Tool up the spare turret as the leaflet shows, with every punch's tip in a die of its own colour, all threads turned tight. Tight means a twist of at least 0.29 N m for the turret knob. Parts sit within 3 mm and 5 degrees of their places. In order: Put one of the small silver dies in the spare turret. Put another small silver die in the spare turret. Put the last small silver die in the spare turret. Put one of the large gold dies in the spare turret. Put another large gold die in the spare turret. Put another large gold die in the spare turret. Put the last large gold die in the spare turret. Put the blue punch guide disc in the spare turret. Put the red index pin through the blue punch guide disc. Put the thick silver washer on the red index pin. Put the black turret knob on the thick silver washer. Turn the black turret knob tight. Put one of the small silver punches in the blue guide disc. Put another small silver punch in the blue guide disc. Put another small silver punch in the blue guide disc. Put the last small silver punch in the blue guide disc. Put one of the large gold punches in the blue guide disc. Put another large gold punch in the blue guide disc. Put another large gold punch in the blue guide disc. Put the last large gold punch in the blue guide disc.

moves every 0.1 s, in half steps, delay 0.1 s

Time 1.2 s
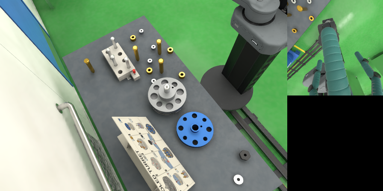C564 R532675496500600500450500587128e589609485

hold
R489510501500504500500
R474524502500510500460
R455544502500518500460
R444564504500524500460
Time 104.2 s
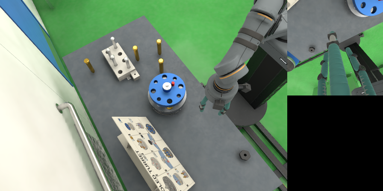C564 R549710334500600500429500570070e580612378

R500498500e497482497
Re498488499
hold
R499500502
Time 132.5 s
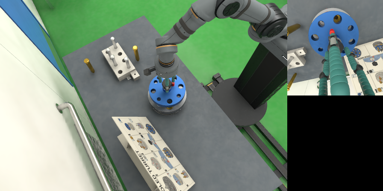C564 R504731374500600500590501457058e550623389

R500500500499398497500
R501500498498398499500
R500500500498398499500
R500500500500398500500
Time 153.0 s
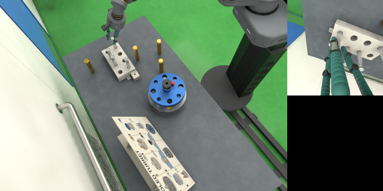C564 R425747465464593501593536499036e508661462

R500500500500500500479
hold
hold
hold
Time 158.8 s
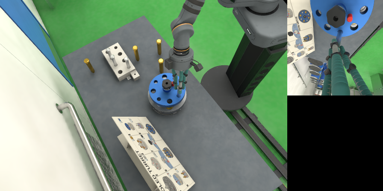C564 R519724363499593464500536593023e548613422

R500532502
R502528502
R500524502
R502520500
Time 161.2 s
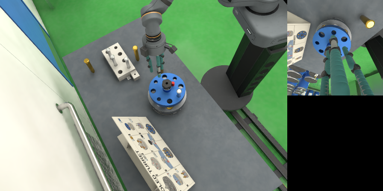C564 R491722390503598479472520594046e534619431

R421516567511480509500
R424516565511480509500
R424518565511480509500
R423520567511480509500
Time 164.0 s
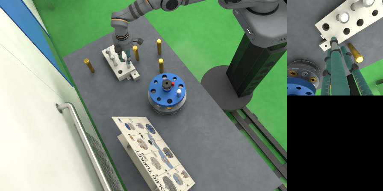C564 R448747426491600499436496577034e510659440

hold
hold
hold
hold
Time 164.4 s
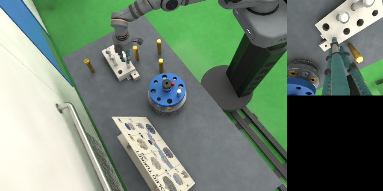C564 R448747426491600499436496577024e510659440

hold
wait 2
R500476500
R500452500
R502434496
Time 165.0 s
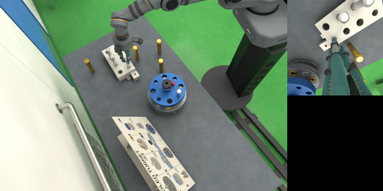C564 R448746425491600499436496577024e510658440

R511430487
R527432462
R542438439
R553446423e536440466
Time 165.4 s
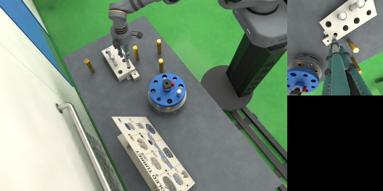C564 R449734423491600498436495577024e513647438

R557450420
R557454420
R558458418
R560460414
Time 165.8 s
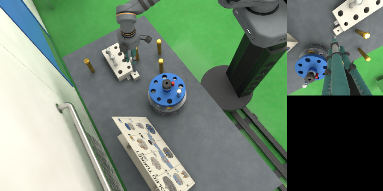C564 R460722407491600499436495577024e521635430

R560460412
R560460414
R560464414
R560468414
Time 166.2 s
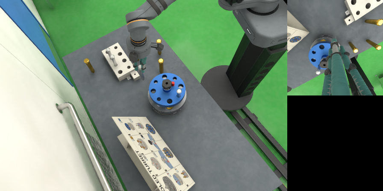C564 R475713387491600499436495577024e529628420

R560474414
R558484416
R551498425
R536518448
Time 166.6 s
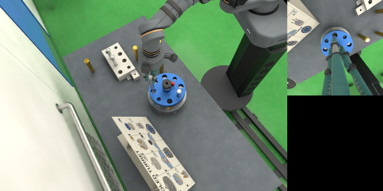C564 R488708368491600499436495577024e537626409

R522530471
R509520489498500500500
hold
R500498502
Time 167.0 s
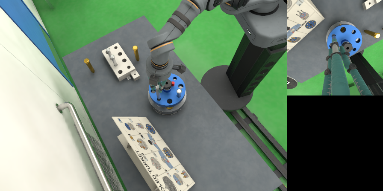C564 R493712360491600499436495577024e539628403

hold
hold
R500502500
R500506500
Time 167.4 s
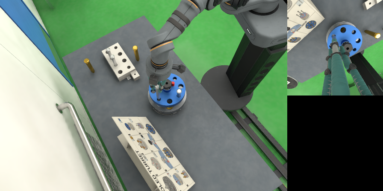C564 R493712360491600498436496577024e539627404

R500510500
R502514500
R502518500
R500520500
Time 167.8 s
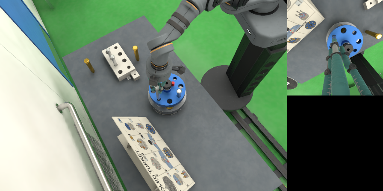C564 R493715360491600498437496577024e539628403

R500524500
R500530500
R500534502498500500500
R500536500
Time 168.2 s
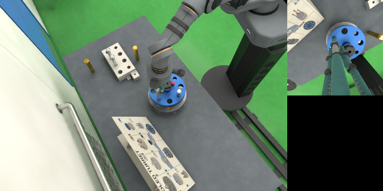C564 R493721360491600498436496577024e538631403

R500534500
R502532500
R502526500
R500524500
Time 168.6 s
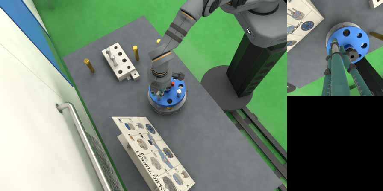C564 R493729360492600498436496577024e537634402

R500520500
R500516500
R500508500
hold
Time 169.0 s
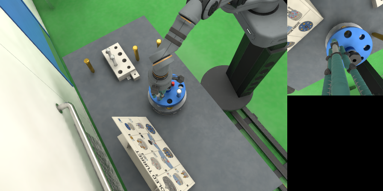C564 R493733360491600498436496577024e536636402

hold
R500502500500500500510
R500502500500500500508
hold
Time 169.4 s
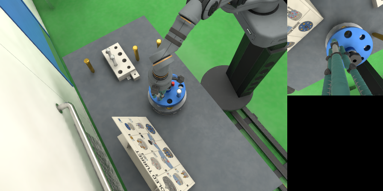C564 R493734360491600498436496577025e536636402

hold
R502488500
R504468500
R497454508
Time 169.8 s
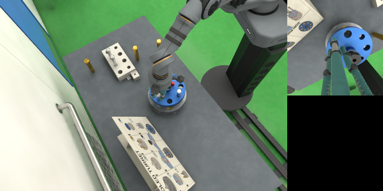C564 R493732360491600497436497577032e536636402

R484454523502500502500
R465468542502500504513
R446484563500500506500
R435496576499500508500e476496557
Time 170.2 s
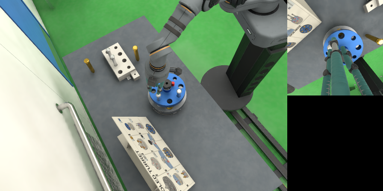C564 R489724366489599498436495577036e536631406

R433500580499500508500
R433506580499500508500
R433508578499500510500
R433510578499500510500
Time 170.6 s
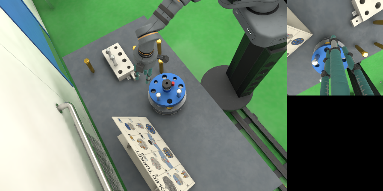C564 R476724381484599497437492577045e531630417

R433510578499500508500
R433512580497500508500
R433512578497500510500
R433512578499500510500
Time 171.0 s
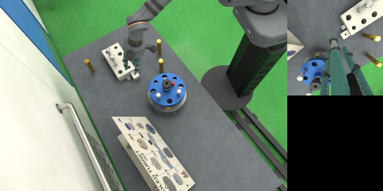C564 R459727400477597496437488577045e525632428

R433514578499500510500
R433516578499500510500
R435518576499500510500
R437520574499502510500
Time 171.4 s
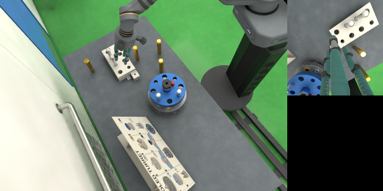C564 R446729415471596496438485577045e519637438

R441524568499502510500
R450526555499500508500
R466530536500500506500
R483524519
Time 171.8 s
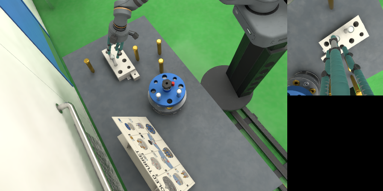C564 R433735431465594495440482578045e513646447

R494510506
R498500502500500502500
hold
hold
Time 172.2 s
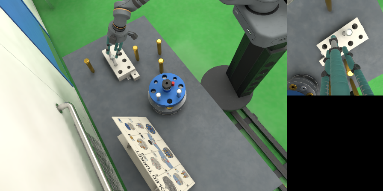C564 R431737432464593495440481578045e512649448

R494512496
R488522495
R484532495
R482536497500500500492
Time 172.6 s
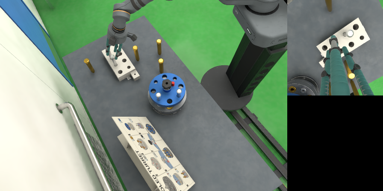C564 R430740432464593495440481578045e511652447

R486534497
R490526497
R496514500
R498504502
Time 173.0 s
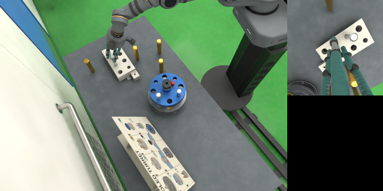C564 R427747431465593495440481578037e509661446

hold
R500500500500500502479
hold
hold
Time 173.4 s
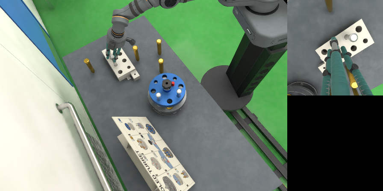C564 R427747431464593495440481578032e509661446

hold
hold
hold
hold
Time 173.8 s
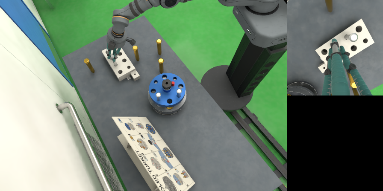C564 R427747431464593495440481578024e509661446

R500500500500500500490
hold
hold
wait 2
R498476500
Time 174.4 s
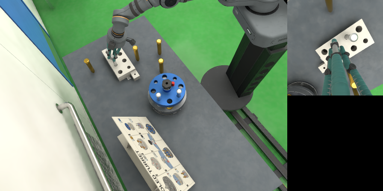C564 R427747431464593495440481578023e509661446

R498454500
R502436498
R511432493500502500500
R534436476500506500500
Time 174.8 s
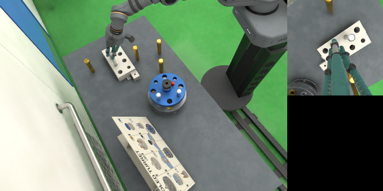C564 R427740431463593495440481578023e510655446

R557444460500510500500e535418484
R572450447502512498500e546422473
R578454443500512498500
R580460439500512498500
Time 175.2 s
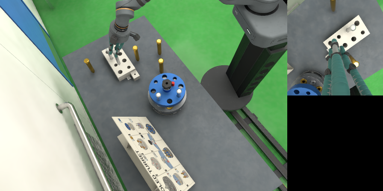C564 R437727423463593498445480581023e517639443

R582464441500514498500
R582466441500514498500
R582466439500512498500
R582468439500512498500
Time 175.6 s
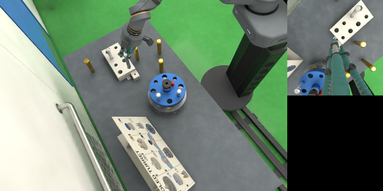C564 R455719411463593501453480586023e529625436

R582470437500514498500
R582472437500514498500
R582474437500512498500
R578480441500512500500
